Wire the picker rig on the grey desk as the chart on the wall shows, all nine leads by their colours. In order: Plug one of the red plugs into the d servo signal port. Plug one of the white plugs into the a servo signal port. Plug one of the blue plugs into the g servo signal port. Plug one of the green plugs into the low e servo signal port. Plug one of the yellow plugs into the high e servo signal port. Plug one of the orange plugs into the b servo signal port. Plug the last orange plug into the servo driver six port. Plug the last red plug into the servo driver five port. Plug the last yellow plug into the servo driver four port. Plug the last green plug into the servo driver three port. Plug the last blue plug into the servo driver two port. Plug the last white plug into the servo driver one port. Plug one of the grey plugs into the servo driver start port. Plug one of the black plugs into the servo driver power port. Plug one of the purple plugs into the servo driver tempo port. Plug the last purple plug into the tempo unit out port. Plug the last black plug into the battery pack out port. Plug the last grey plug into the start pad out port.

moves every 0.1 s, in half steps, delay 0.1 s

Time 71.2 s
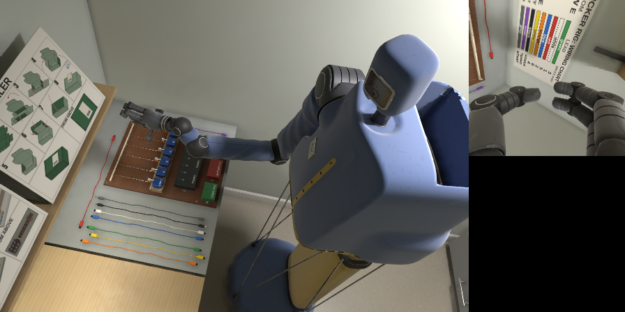C556 R428805494414532541459411482020t500478658i515520660m485520660e592842484

hold
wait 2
R504496496
R503494494
R503494494
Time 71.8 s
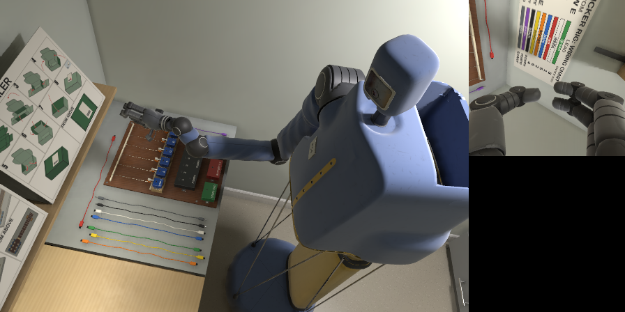C556 R428805493414532541459411482020t500478658i515520660m485520660e592842484

hold
hold
R493514510498500496500
R484534523497500489500
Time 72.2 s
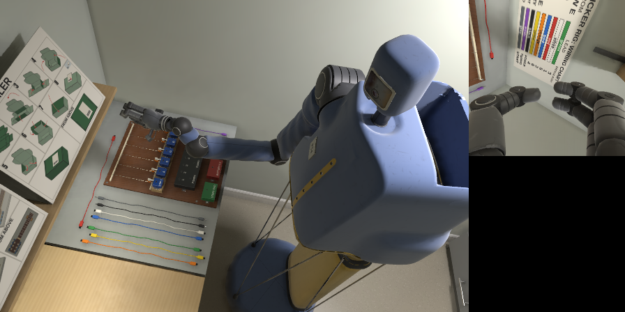C556 R427806494415533541458411483020t500478658i515520660m485520660e591842484

R476550535496500480500
R469562539493498475500
R462572544490496469500
R461580545490494464500
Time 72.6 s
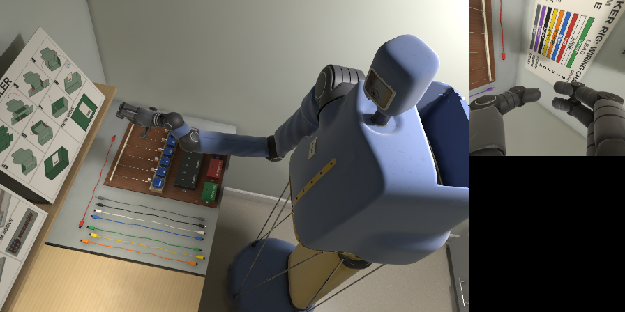C556 R420820503422549538443419486020t500478658i515520660m485520660e586840488

R459582544490492461500
R459584541487490458500
R459586536485488454500
R459588533485488454500
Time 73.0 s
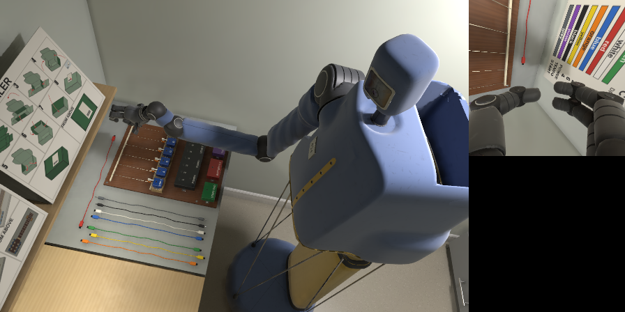C556 R411840512438573529422439488020t500478658i515520660m485520660e572838481

R460586528484488453500
R460584526482488451500
R461580521482488451500
R465576520484490453500
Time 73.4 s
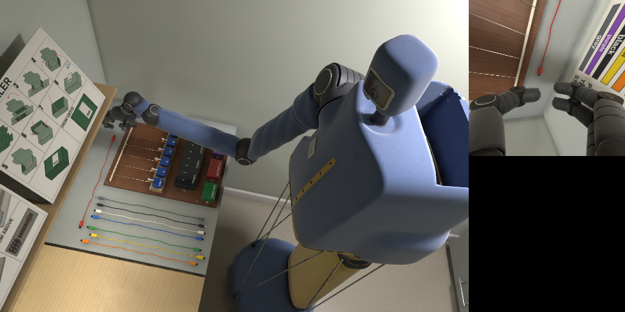C556 R403860518466593514406468486020t500478658i515520660m485520660e548830476

R472564515484492458500
R478552509484494464500
R486538503489494471500
R492524503492496479500
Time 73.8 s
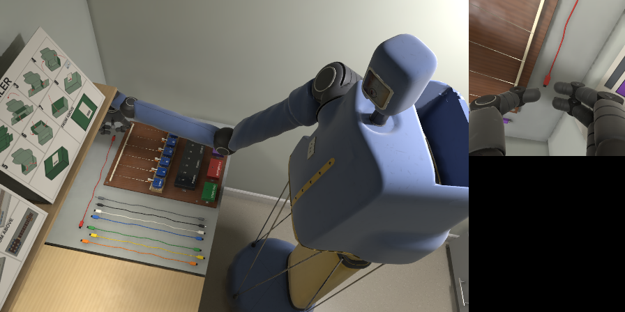C556 R398873520493600503402494483020t500478658i515520660m485520660e528817479

R496514502495498487500
R499506499497500492500
hold
hold
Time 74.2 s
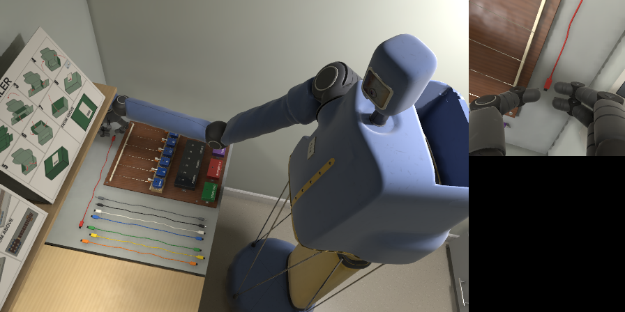C556 R398876520500600500402500482020t500478658i515520660m485520660e523813480

hold
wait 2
R503500494
R502502491
R504504490
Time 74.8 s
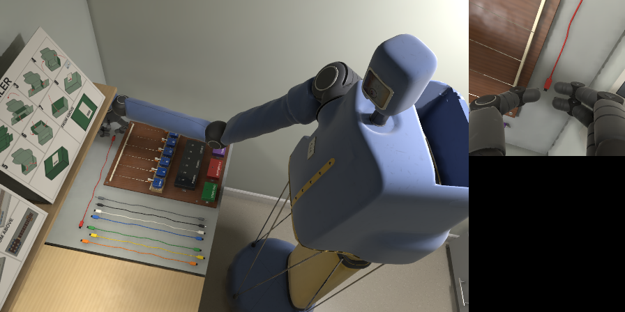C556 R398877520500600500402500482020t500478658i515520660m485520660e523813480

R504504490
R504504490
R504502490
R504504490500502500500
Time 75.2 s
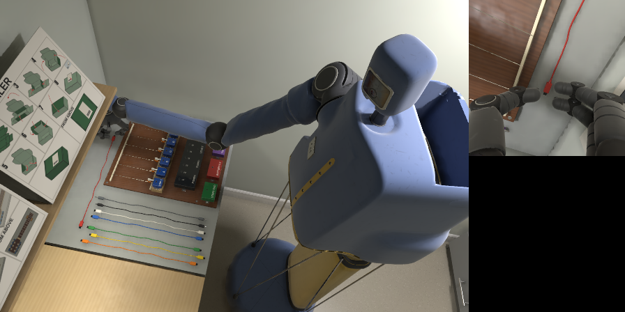C556 R398878518500600500402500482020t500478658i515520660m485520660e524814479

R504504490
R505504491
R505504491
R504504490
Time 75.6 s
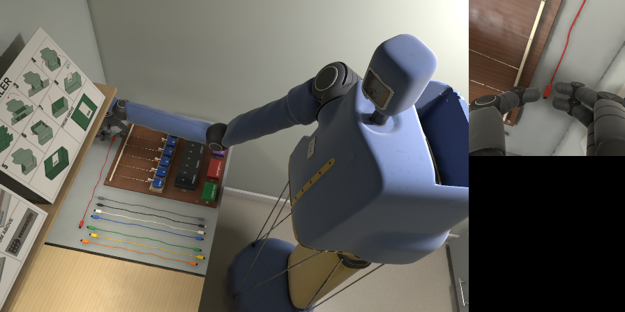C556 R398880517500600500401500483020t500478658i515520660m485520660e524815478

R504502490
R504502490
R504504493
R503504497
